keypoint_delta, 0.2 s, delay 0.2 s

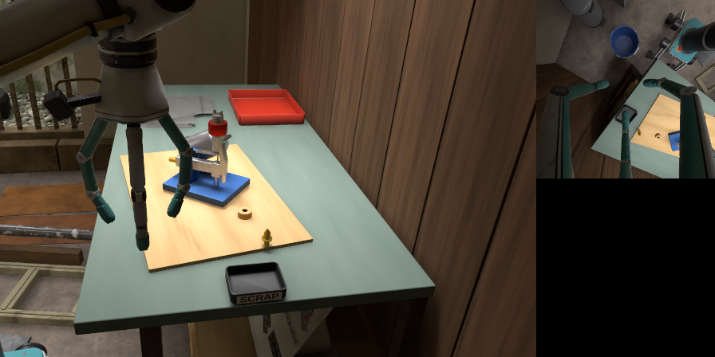R -143 326 495, -1 100 1, -26 -1 96, 76, tips 0 -43 200, 39 22 200, -39 22 200. Camera 562, 3 46 89, 100 -5 0

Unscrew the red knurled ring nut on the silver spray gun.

R515484624486498544512500451t500516497i482490497m518490497
